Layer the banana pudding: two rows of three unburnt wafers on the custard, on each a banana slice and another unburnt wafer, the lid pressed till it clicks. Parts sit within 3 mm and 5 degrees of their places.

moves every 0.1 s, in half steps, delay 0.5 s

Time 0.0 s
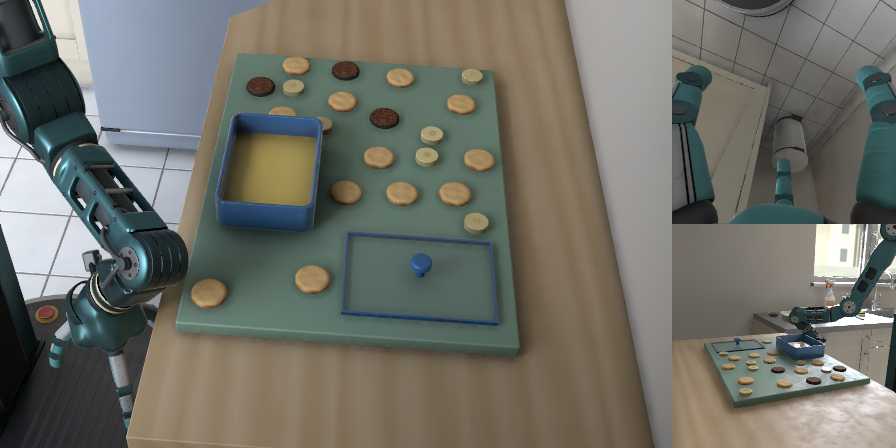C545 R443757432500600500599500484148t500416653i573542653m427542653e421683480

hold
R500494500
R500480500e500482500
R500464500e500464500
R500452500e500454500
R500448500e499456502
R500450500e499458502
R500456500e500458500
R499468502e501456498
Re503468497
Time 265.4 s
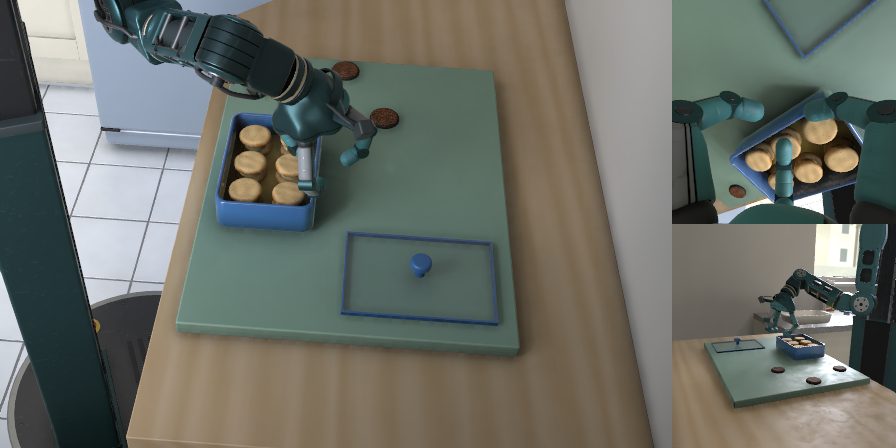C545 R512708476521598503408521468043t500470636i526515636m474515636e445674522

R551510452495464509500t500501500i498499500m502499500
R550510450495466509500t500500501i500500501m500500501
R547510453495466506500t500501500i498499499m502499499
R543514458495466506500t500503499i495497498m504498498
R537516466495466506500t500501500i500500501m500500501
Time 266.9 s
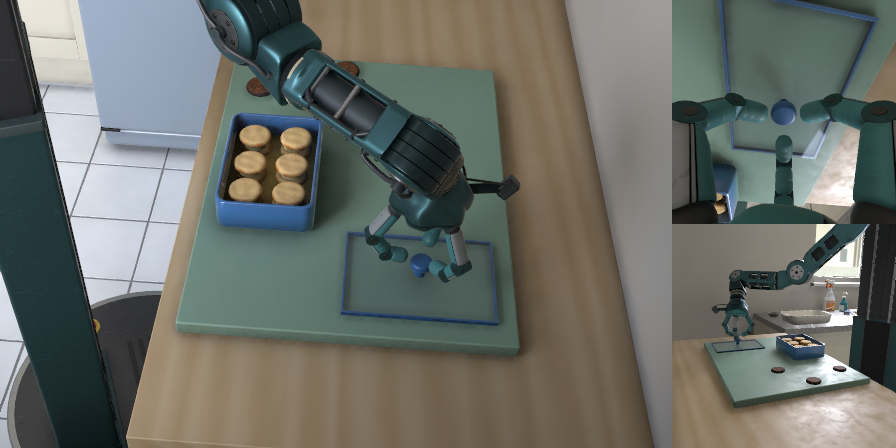C545 R541716447500600500459500409036t500474637i523513636m477513637e488649478

R502526501
R502520501
R500514500
R500508500
R500506500
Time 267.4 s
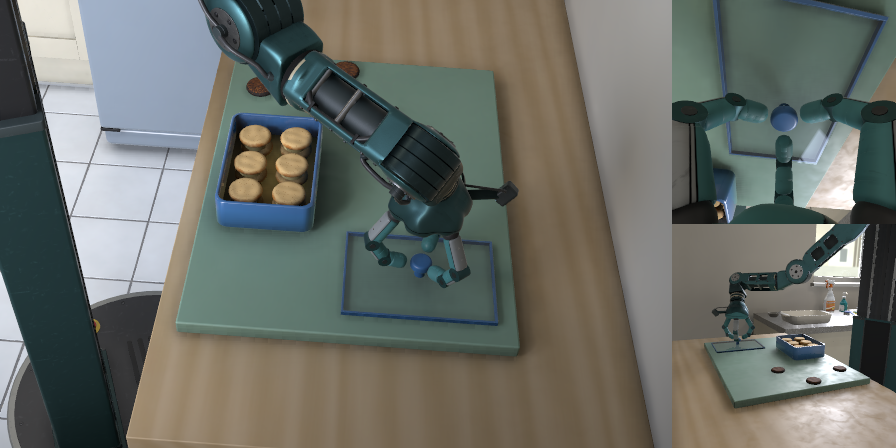C545 R541719447500600500459500409036t500474637i523513636m477513637e488648478

hold
hold
Rt500503500i498499500m503498500
Rt500505500i496497500m505497500
Rt500505500
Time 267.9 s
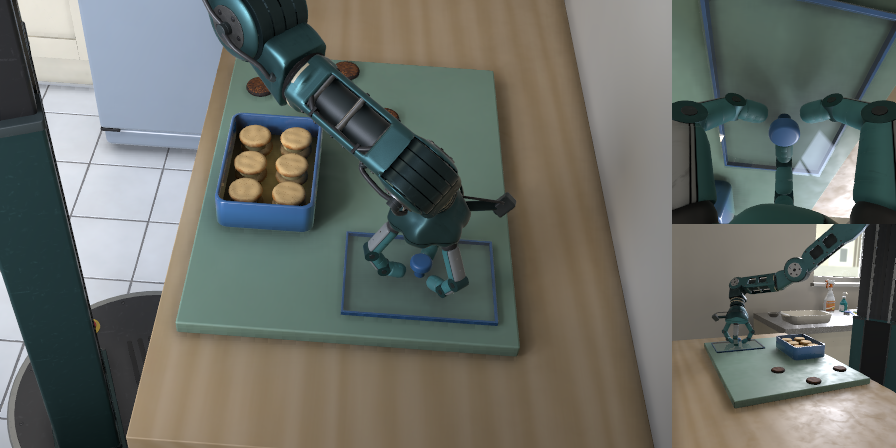C545 R541723448500600500459500409036t500474637i523513636m477513637e489647477

Rt500504500i496497500m505497500
Rt500503500i496497500m505497500
Rt500503500i496497500
Rt500503500i496497500m505497500
Rt500504500i496497500m505497500
Rt500504500i496497500
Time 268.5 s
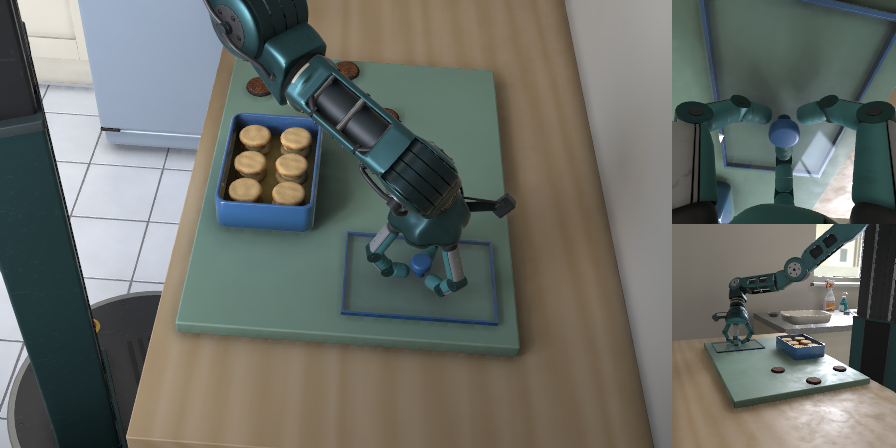C545 R541723448500600500459500409027t500478637i519511636m481511637e489646477

Rt500504500i496497500
Rt500504500i499500500m500500499
Rt500500499i499499499m501499499
Rt500503497i494497496m506496496
Rt500506495i489494492m511493492
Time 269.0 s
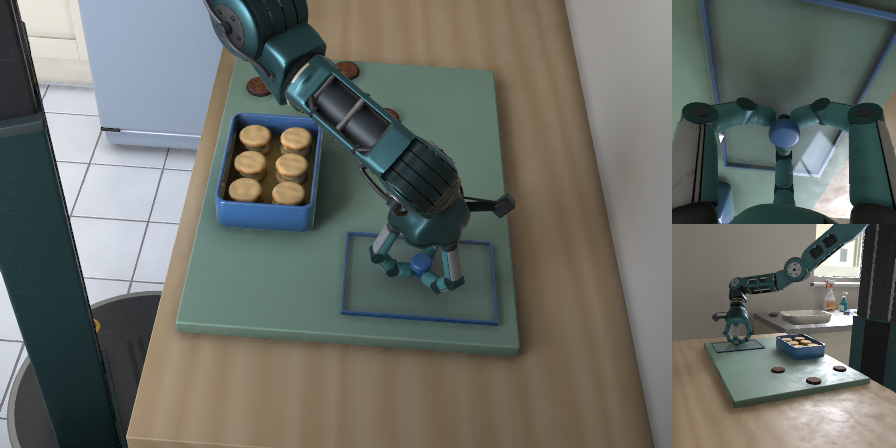C545 R541723448500600500459500409014t500483637i514508637m488507637e489646477

Rt500509494i487492490m514492490
R500492500500502500500
R497484500500506500500
R495472503500512500500
R492460506500518500500
R483454514500526500500
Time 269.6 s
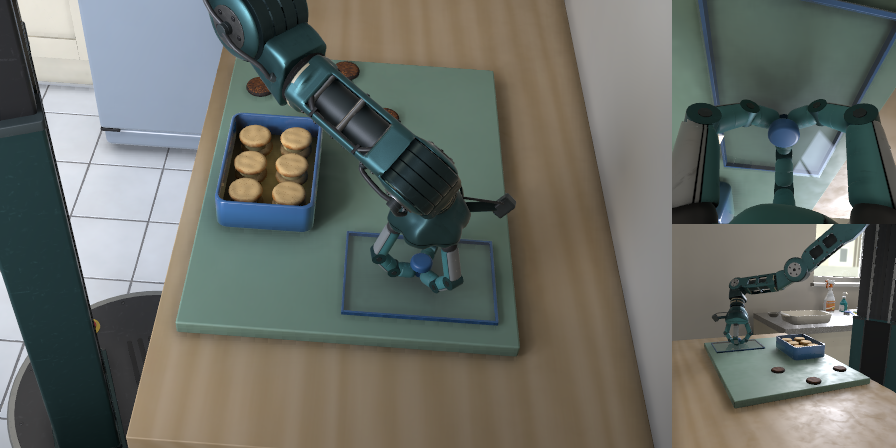C545 R541723448500600500459500409009t500486636i511507636m489506636e489646477

R474454522500534500500
R464460530500536500500
R460466535500538500500
R455474538500538500500
R454476539500538500500
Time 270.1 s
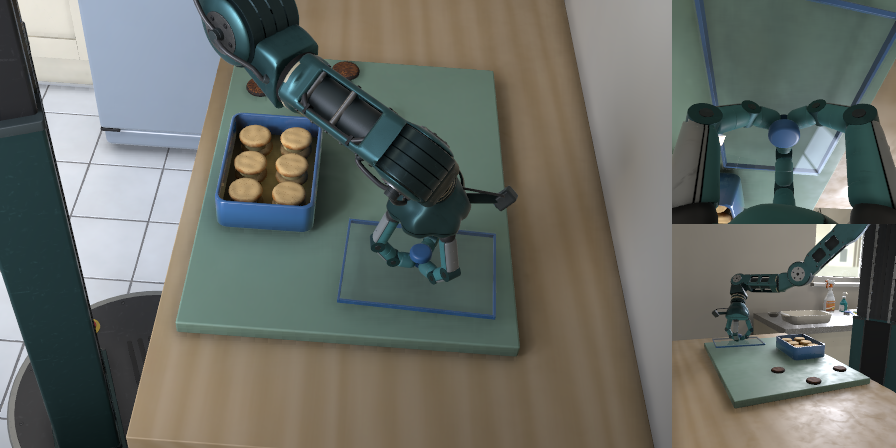C545 R540718448500600500452500413009t500487635i511506636m489506636e486651480

R452480541500538500500
R450482541502538501500
R448484543502538501500
R447484544500538500500
R446486546500536500500
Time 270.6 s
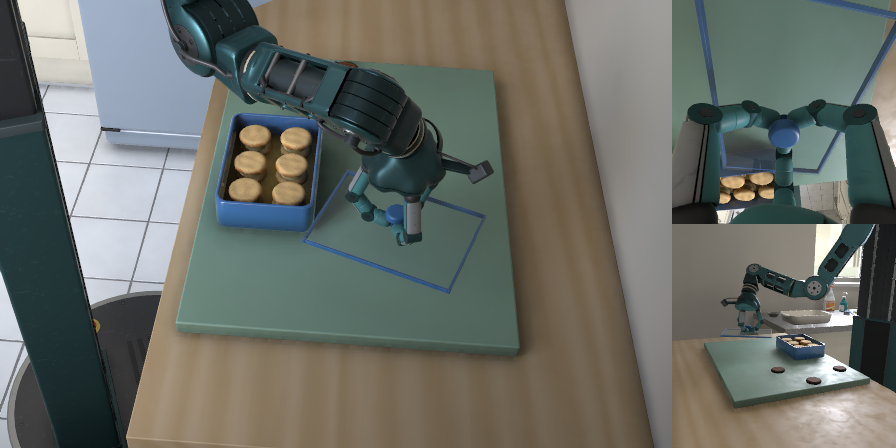C545 R531709456500600500426500432009t500487635i511506636m489506636e474663491

R446488546500536500500
R447492544500538500500
R448494543502538501500
R451494543500538503500
R452496541499538502500
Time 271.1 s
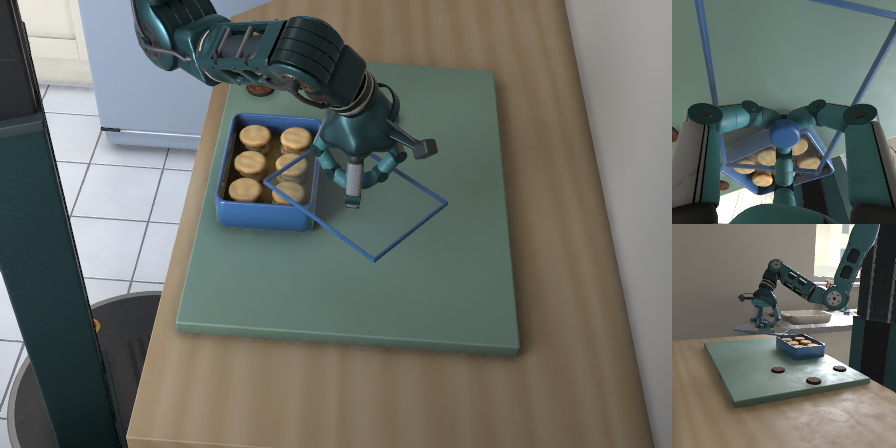C545 R518704467500600500408500461009t500487635i511506636m489506636e460671505

R454502539500536500500
R456506536502536501500
R462512533502538501500
R467516527499536502500
R476522519499530502500
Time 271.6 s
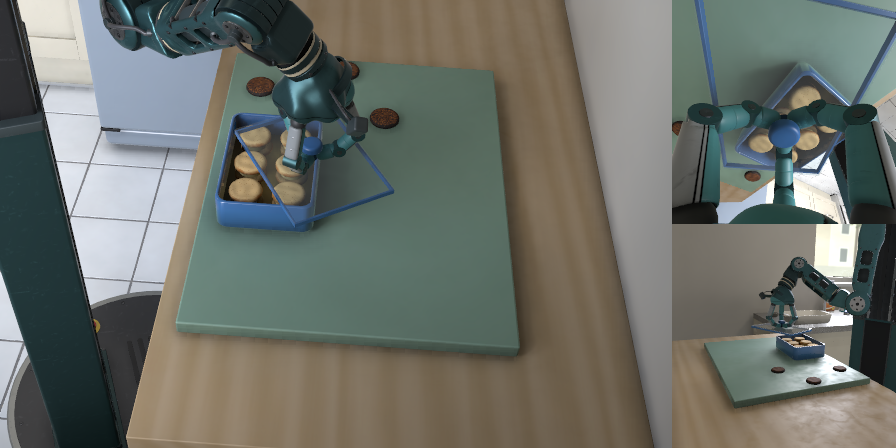C545 R504702479500600501400500495009t500487635i511506636m489506636e447674520

R485524511500524500500
R493520505500518500500
R497516503500510500500
R500508500500504500500
hold
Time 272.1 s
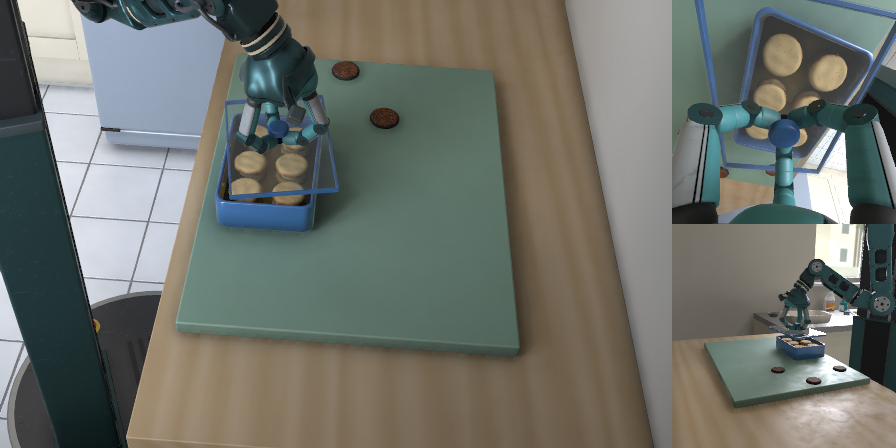C545 R494704488500600501404500528009t500487635i511506636m490506636e433673533

hold
hold
R502502501500502503500
R502504504502502504500
R502504501502500504500
